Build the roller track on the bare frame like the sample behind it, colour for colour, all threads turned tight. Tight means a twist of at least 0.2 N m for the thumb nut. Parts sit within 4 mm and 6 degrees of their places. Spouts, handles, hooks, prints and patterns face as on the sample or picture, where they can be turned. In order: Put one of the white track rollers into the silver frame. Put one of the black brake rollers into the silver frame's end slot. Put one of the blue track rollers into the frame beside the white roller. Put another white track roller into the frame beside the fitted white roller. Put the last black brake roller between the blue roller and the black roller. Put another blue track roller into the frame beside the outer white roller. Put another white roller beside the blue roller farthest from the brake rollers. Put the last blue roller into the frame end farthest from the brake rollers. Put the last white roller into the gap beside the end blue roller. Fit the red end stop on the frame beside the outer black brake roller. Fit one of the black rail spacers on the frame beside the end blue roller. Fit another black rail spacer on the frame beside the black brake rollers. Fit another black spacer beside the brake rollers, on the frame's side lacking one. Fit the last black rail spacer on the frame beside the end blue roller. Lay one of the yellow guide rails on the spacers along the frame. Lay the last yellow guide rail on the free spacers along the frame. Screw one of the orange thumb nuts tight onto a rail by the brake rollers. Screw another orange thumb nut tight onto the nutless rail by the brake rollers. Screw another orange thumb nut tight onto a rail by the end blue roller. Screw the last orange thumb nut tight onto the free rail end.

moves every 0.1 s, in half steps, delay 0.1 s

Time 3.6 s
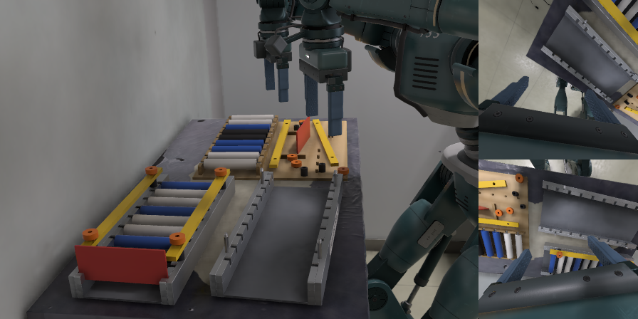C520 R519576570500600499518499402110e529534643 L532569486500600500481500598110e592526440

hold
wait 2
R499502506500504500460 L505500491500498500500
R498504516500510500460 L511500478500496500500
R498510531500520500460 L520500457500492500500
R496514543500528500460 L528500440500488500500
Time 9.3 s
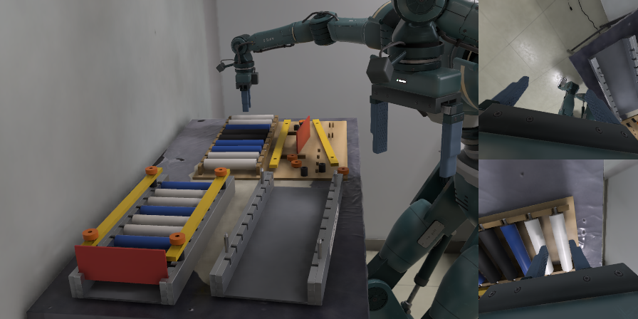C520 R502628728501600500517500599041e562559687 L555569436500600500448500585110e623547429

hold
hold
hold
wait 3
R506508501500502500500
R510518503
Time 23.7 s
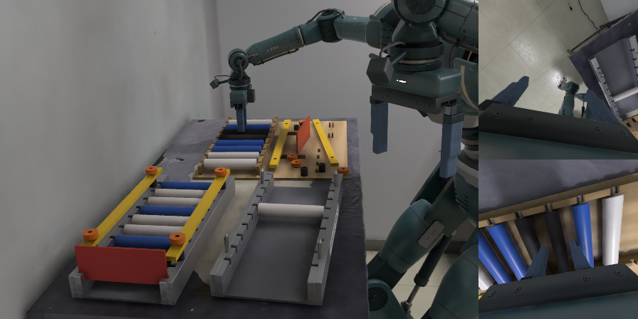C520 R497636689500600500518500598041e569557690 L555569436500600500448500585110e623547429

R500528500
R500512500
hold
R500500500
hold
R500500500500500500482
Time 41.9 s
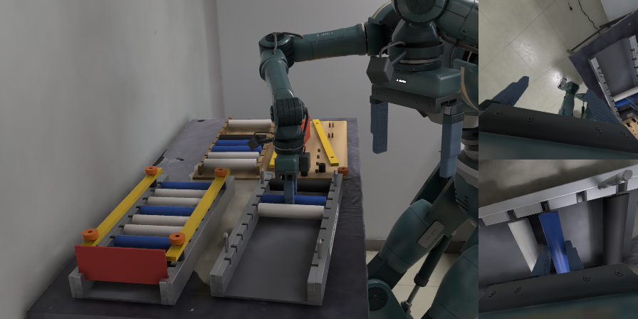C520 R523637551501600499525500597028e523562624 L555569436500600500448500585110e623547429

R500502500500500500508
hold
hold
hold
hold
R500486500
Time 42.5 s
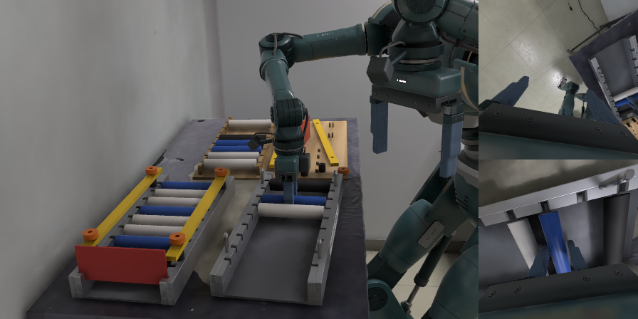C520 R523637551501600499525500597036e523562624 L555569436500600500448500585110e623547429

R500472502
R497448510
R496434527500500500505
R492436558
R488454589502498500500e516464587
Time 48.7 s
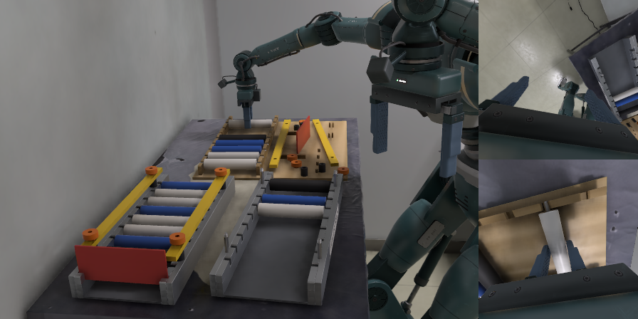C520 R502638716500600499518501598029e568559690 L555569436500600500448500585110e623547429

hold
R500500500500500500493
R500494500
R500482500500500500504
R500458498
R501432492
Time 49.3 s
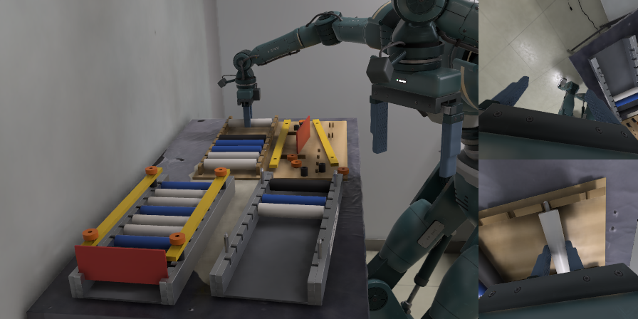C520 R502634715500600500518500598028e569558690 L555569436500600500448500585110e623547429

R502420469
R503424437
R507440410500502500500
R509460396
R510476387
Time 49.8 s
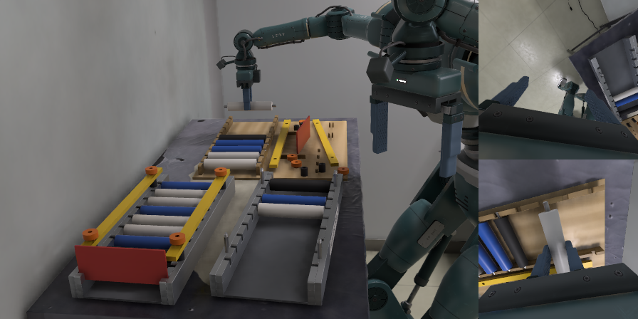C520 R503618701500600500519500598028e578555694 L555569436500600500448500585110e623547429

R508488386
R510494383498502498500
R509498382
R509500382
R510500383
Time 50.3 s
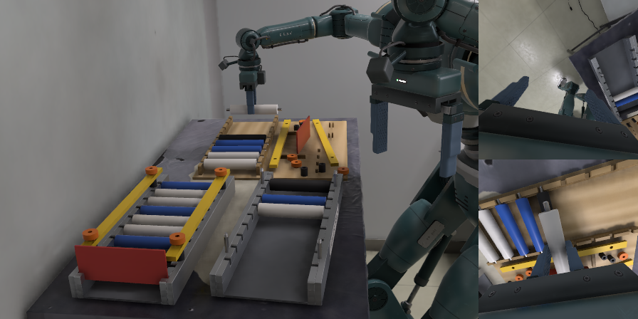C520 R506615671500600500520500598028e576555693 L555569436500600500448500585110e623547429

R510500385498502500500e464492487 Le500500502
R510500385e455488482
R508498384
R510500383
R510500385500502500500
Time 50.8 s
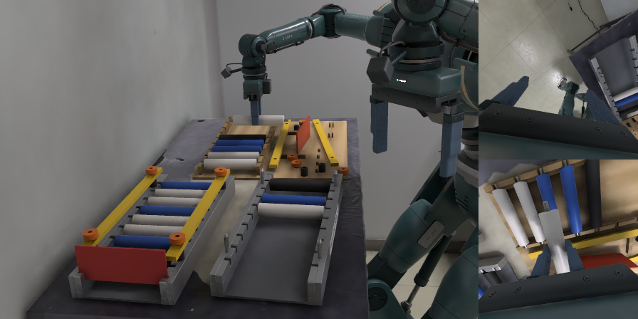C520 R508615641500600500520500598028e564553688 L555569436500600500448500585110e623547429

R510498385
R510500385e428486450
R508500386498502498500
R508498386
R510498385
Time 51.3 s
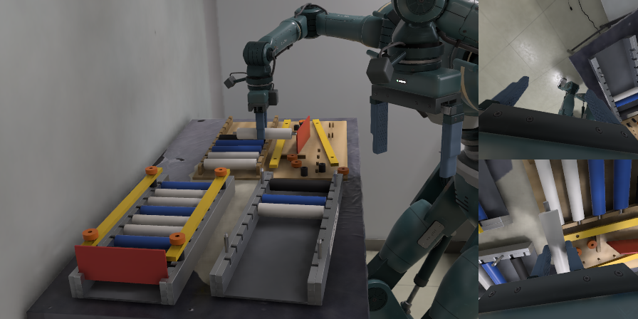C520 R511615611501600500522500598028e545551674 L555569436500600500448500585110e623547429

R510498385
R510500385500502500500
R510500383e442490407
R508498384
R508498386
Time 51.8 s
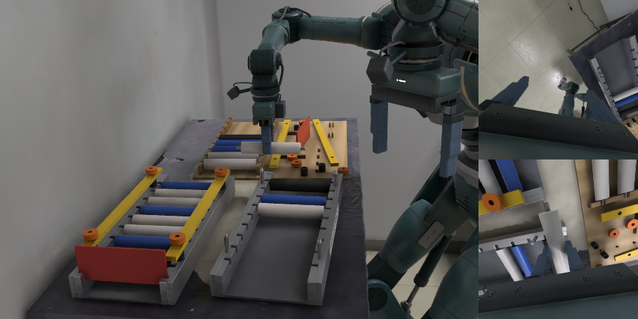C520 R514615580501600500523500597028e529549650 L555569436500600500448500585110e623547429

R510500385498502500500
R510502385
R508504386
R508508386
R508516388500502502500
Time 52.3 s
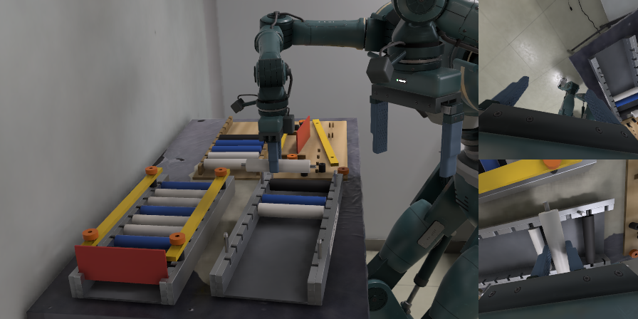C520 R516616547502600500524500597028e522551621 L555569436500600500448500585110e623547429

R510528398
R508544414
R504546443
R500538474
R497524494
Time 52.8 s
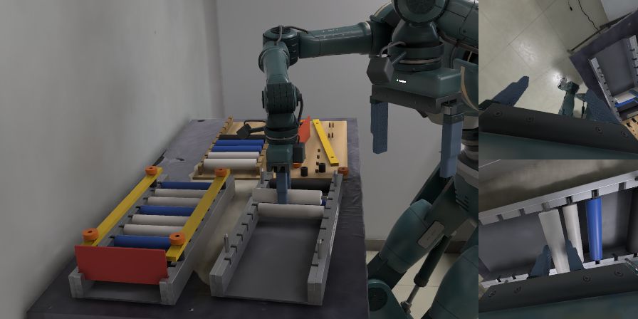C520 R518625528501600500525500597028e524557602 L555569436500600500448500585110e623547429

R498512500
R498504500
hold
hold
R500500502
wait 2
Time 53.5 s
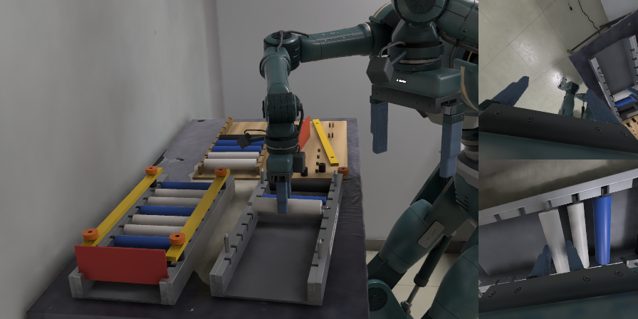C520 R518627528501600500525500597028e524558602 L555569436500600500448500585110e623547429

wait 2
R500502500
R500506500
R500510498
R500510498
R500510500
R500510500498500500500
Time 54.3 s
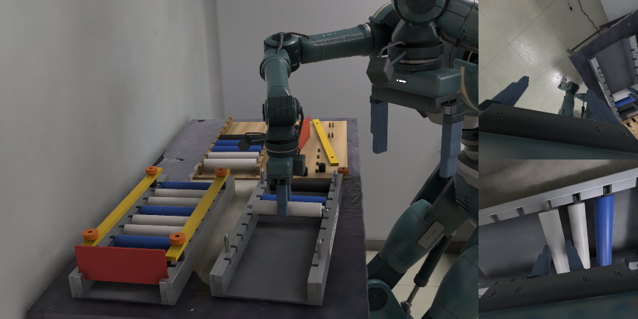C520 R518630528501600500525500597028e524560601 L555569436500600500448500585110e623547429

R500510500
R500510500
R500510500
R500510500
R500510500
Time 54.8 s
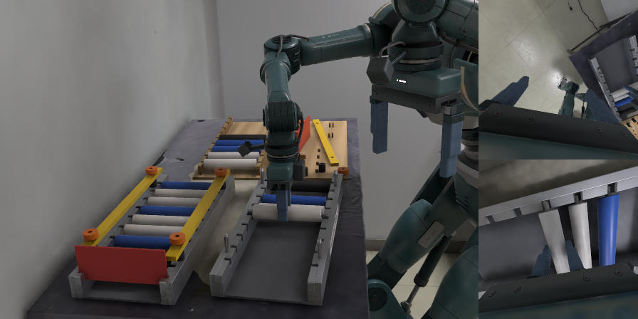C520 R518632528501600499525501597028e524561601 L555569436500600500448500585110e623547429

R500510500
R500510500
R500510500
R500510500
R502510500
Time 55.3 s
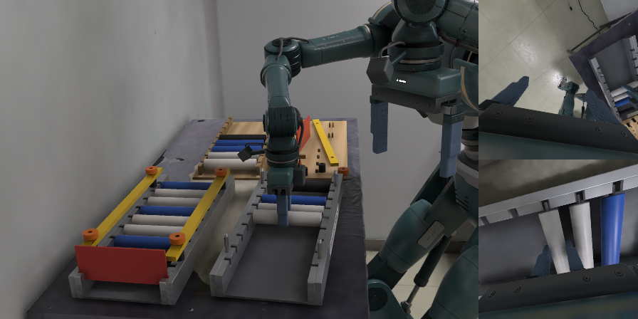C520 R518635528501600499525501597028e525563601 L555569436500600500448500585110e623547429

R502508500
hold
R500502500500500500510
R500502500500500500508
hold
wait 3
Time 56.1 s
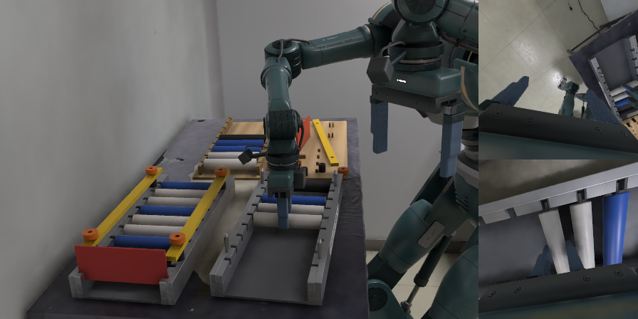C520 R518636528501600499525501597033e525563601 L555569436500600500448500585110e623547429

R500502500
hold
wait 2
R500488500
R500472502
R497448508
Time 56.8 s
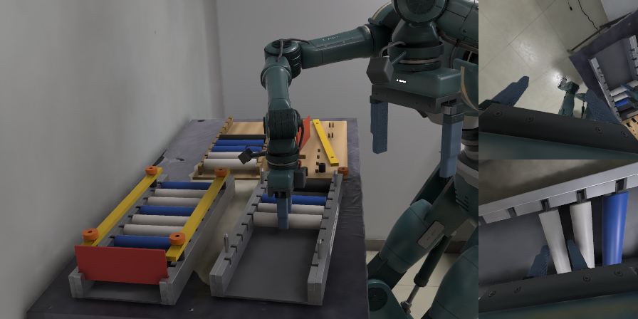C520 R518634528501600499525501597036e524562601 L555569436500600500448500585110e623547429

R495430521500500500505
R491430550
R487444581
R484462601502498500500e494468600
R483476607e500476601
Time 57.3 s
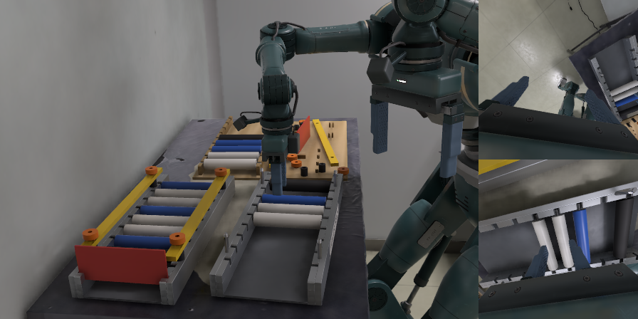C520 R515618546500600499524501597041e522553618 L555569436500600500448500585110e623547429

R481488612e509482604
R481494612500498498500
R481498612
R481498610500498500500
R483502611502498500500
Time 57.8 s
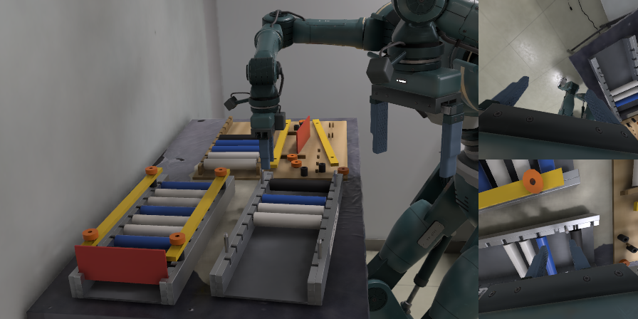C520 R510617573501600498523501597041e527550646 L555569436500600500448500585110e623547429

R483502611502498500500
R481500612
R481500612500498500500
R481500612e555500575
R481502610502498500500e556496567
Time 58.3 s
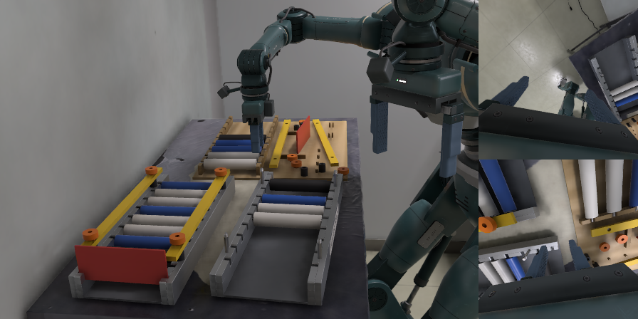C520 R506617602500600499521501598041e540551668 L555569436500600500448500585110e623547429

R481500610502498500500
R483500609
R481500612500498500500
R481502612
R481502612502498500500
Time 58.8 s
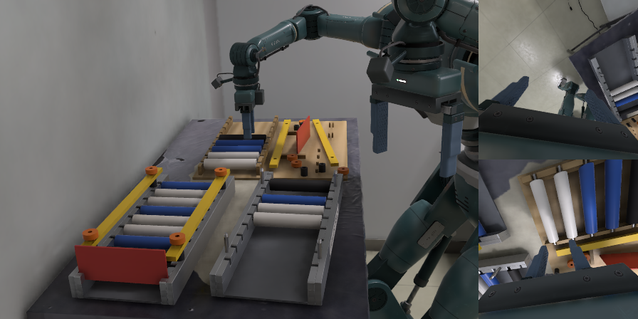C520 R501617631500600499519501598041e555553682 L555569436500600500448500585110e623547429

R481502612502498500500
R481504612e540498523
R481506610500498502500
R481512610
R483520607502498500500
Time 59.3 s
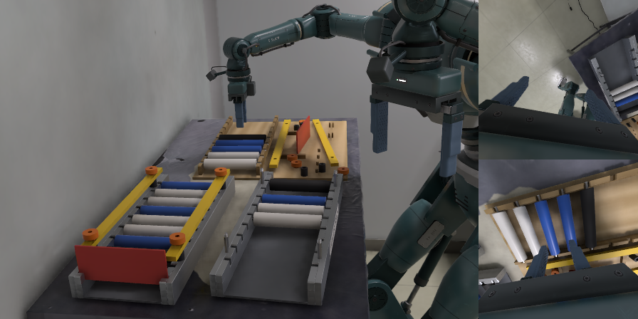C520 R496619660500600499518501598041e565554688 L555569436500600500448500585110e623547429

R485532593
R488540572
R494540543
R496530517
R498516502
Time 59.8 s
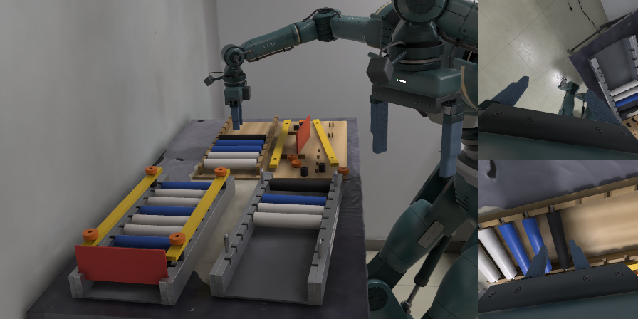C520 R494628676500600499517501598041e566556689 L555569436500600500448500585110e623547429

R500506500
R500502500
hold
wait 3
R504508499
R506518499
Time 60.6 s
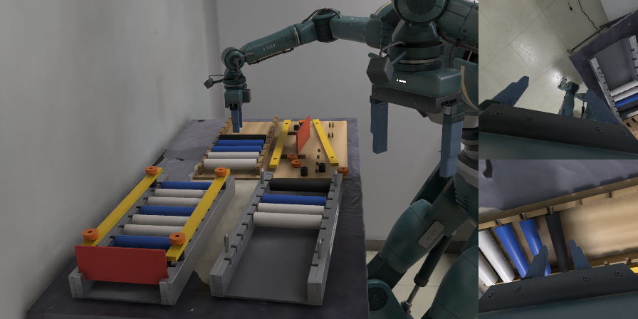C520 R494628676500600500517500598041e565556689 L555569436500600500448500585110e623547429

R508534499
R508544499
R506540499
R500526500
R500512500
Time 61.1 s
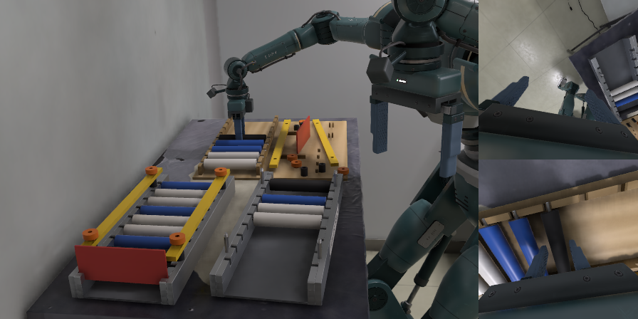C520 R495637676500600500517500598041e565558688 L555569436500600500448500585110e623547429

R500504500
hold
hold
R500500500500500500482
hold
hold
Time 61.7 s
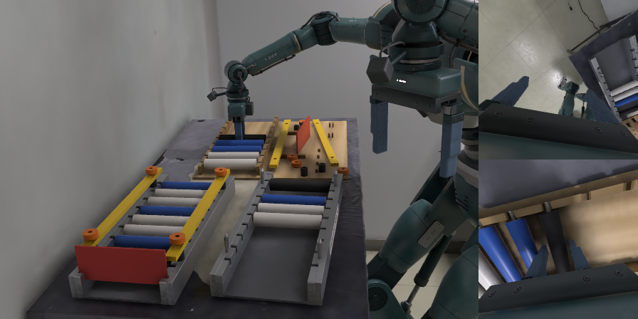C520 R495638676500600500517500598032e565558688 L555569436500600500448500585110e623547429

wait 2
R500500500500500500492
R500494500
R500482500
R498460500500500500504
R498436498
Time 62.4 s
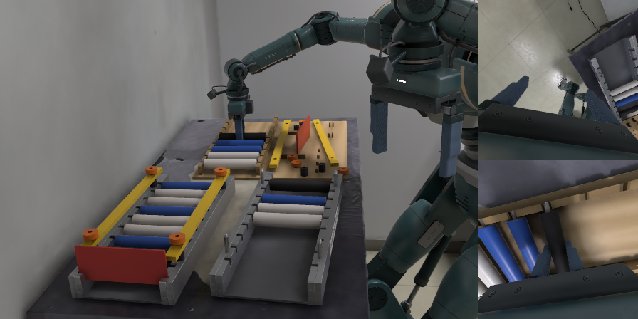C520 R495635676500600500517500598028e566557689 L555569436500600500448500585110e623547429

R501416492
R504402483
R512412460500502500500
R520442430
R525474408500502498500e495490497
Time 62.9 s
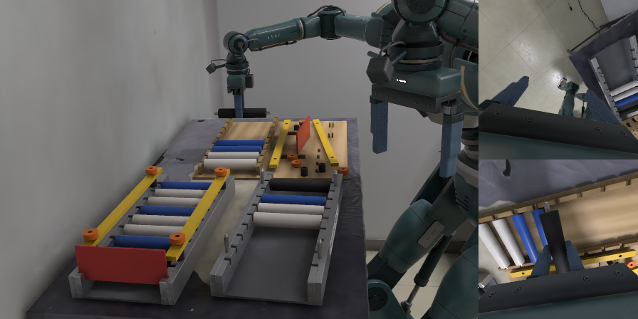C520 R498614668500600500518500598029e569554690 L555569436500600500448500585110e623547429

R528492397e489492493
R530498395498502500500e480490489
R532500395498502500500
R529498393
R529500393500502498500
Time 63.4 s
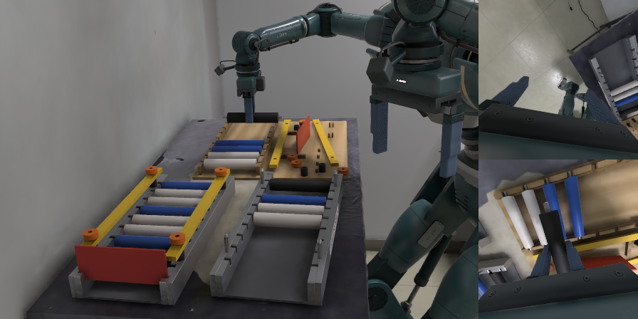C520 R505613641500600500519500598029e564552687 L555569436500600500448500585110e623547429

R530498395
R532498395498502500500
R532500395498502500500
R530500395e441486452
R530498395500502500500
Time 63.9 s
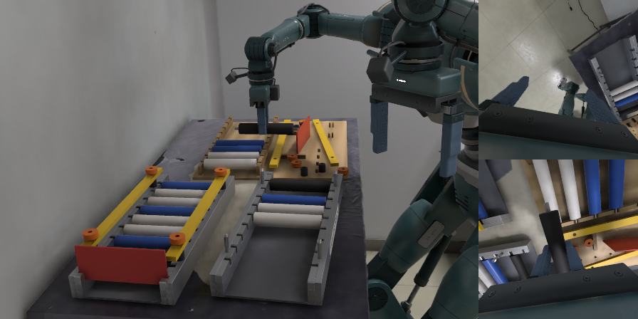C520 R514613610500600500521500598029e550551678 L555569436500600500448500585110e623547429

R530498395500504500500
R529498393
R530498395
R530498395
R530498395498502500500
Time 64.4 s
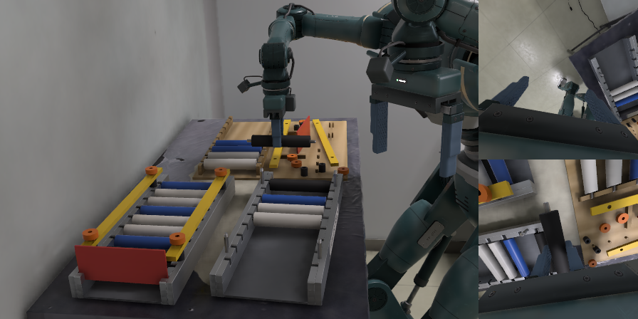C520 R521613585500600500523500597029e533549659 L555569436500600500448500585110e623547429

R528508397e455496407
R527520403500502500500
R522540424500502500500
R514562456
R505564481
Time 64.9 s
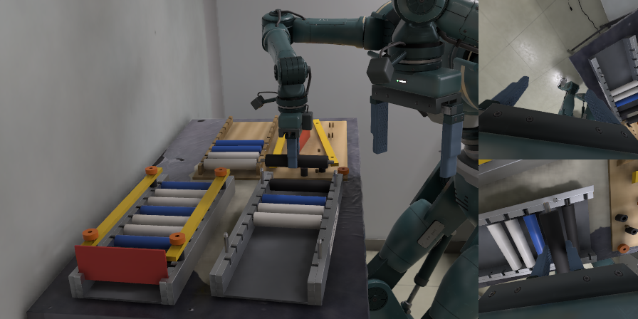C520 R527621564501600500525500597029e525552637 L555569436500600500448500585110e623547429

R501546494
R500524498
R500510500
hold
hold
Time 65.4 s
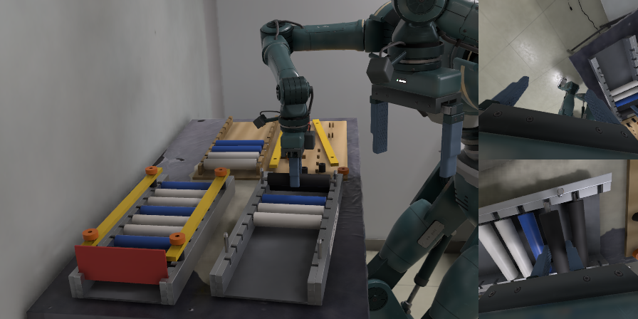C520 R527628563501600499525500597029e524556636 L555569436500600500448500585110e623547429

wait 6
R500502500
R498504500
R498508500
R498508500
R498508500
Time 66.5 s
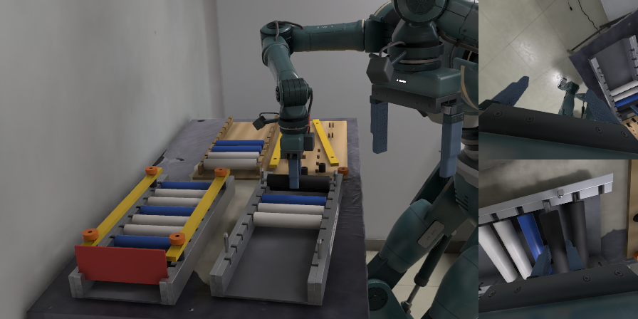C520 R527629563501600500525500597029e524557636 L555569436500600500448500585110e623547429

R496508501
R496508501
R498508498
R498508498
R498508500
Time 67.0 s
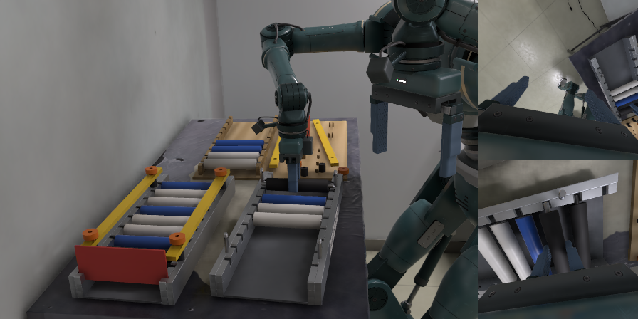C520 R526632563501600500525500597029e524558636 L555569436500600500448500585110e623547429

R500508502
R500510500
R500510500
R500508500
R500508500
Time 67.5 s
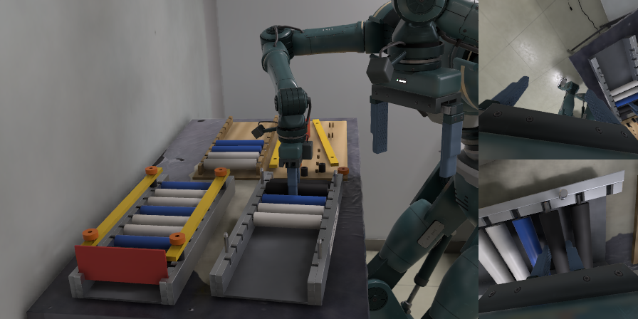C520 R526634563501600500525500597029e524559635 L555569436500600500448500585110e623547429

R500508500
R500508500
R500508500
R500508500
hold
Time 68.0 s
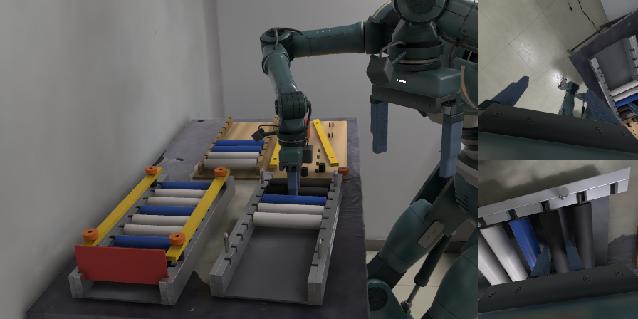C520 R526636563501600499525500597029e524561635 L555569436500600500448500585110e623547429

R502502500500500500510
R502502500500500500508
hold
R500500500
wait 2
R500488500
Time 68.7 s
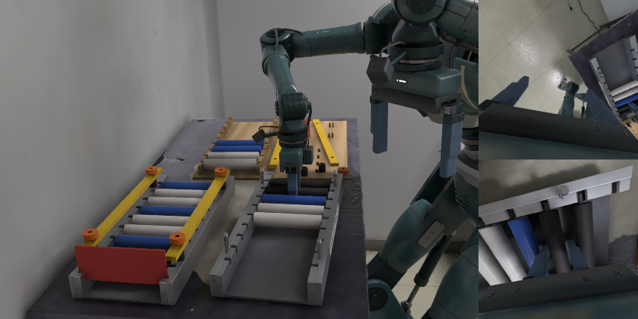C520 R526637563501600499525500597037e524561635 L555569436500600500448500585110e623547429

R498472502
R495448511e502466514
R490432526500500500505
R480438555500498500500
R471456583 L500500500
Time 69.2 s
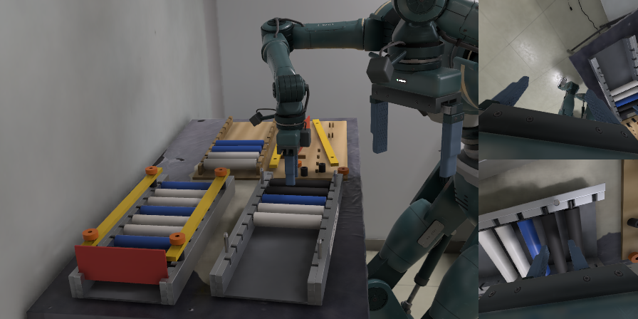C520 R524624569500600499524501597042e526553642 L555569436500600500448500585110e623546429

R466470600
R465482606500498500500
R465492608
R463496608502496500500
R463498606
